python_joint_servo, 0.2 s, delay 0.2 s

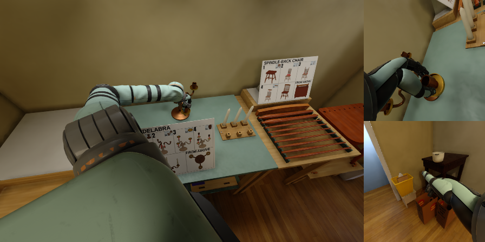R joints -28 44 44 99 55 -54 89, 278 -707 337, 74 6 -67, 8 -100 0, 0, tips 54 81 67, 19 68 88, 4 70 94. L joints 1 70 -19 93 53 -55 65, 404 529 200, -1 1 -100, -90 -43 0, 34, tips 12 -16 105, 20 -62 106, 6 -63 106. Torso joints 418. Base. Head 54 50. Camera 38 63 787, 37 52 -77, 81 -59 0
right.servo_j([-0.481, 0.770, 0.769, 1.724, 0.965, -0.934, 1.556])
right.gripper.move(0.000)
right.move_thumb(0.054, 0.081, 0.067)
right.move_index(0.019, 0.068, 0.088)
right.move_middle(0.004, 0.070, 0.094)
left.servo_j([0.009, 1.213, -0.325, 1.630, 0.923, -0.952, 1.129])
left.gripper.move(0.034)
left.move_thumb(0.012, -0.016, 0.105)
left.move_index(0.020, -0.062, 0.106)
left.move_middle(0.006, -0.063, 0.106)
torso.move(0.418)
base.move(0.000, 0.000, 0.000)
head.move(0.943, 0.873)

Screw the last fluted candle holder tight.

left.servo_j([0.163, 0.887, -0.203, 1.583, 0.827, -1.860, 2.114])
left.move_index(0.020, -0.063, 0.106)
head.move(0.942, 0.873)
